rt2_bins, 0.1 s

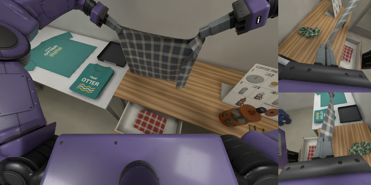R 445 -221 1340, 22 75 -62, 96 -28 0, 2. L 626 104 1257, -9 -82 -57, -99 10 0, 6. Base. Head 0 62. Camera 115 0 1522, 47 0 -88, 0 -100 0

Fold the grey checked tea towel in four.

0 128 125 124 126 128 128 248 128 123 116 128 128 132 239 128 128 128 128 128
